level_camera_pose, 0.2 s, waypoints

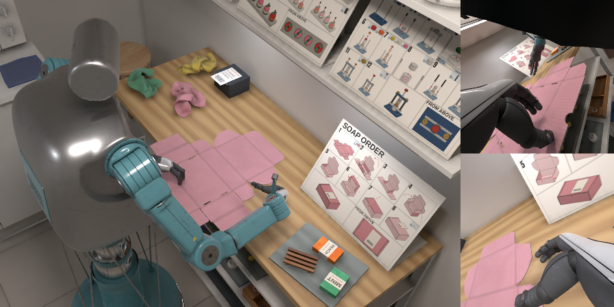R 148 1305 1112, -54 37 75, 79 54 30, 75, tips 15 2 125, 21 92 126, 4 91 125. L -177 1341 1154, 34 94 -5, -94 34 3, 42, tips 16 -18 124, 21 -74 125, 5 -76 125. Base. Camera 2170, 2 72 70, 100 -2 0
R537826528446537575579554530075t500500500i500500500m500500500 L456835538534594495406534503042t500500500i500500500m500500500 B500500500

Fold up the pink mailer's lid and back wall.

R539826531450525583575560527071t500502499i500498500m500497500 L456836538534594495406534503035t500491498i500506500m500503500
